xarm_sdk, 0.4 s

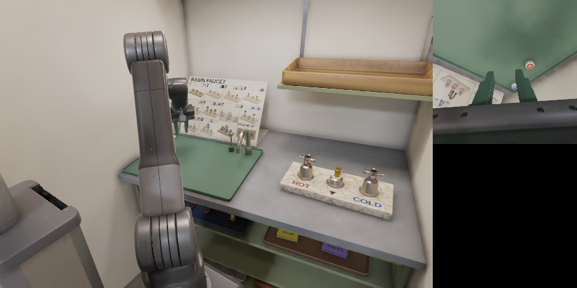R 573 432 112, 21 27 -94, -80 60 -1, 32. Camera -201 -345 609, 70 53 -47, 58 -81 -6
arm.set_servo_cartesian([573.4, 432.0, 111.5, -179.6, 20.3, -126.9])
arm.set_gripper_position(246)

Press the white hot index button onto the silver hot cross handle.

arm.set_servo_cartesian([565.9, 511.9, 76.2, -179.7, 20.1, -126.7])
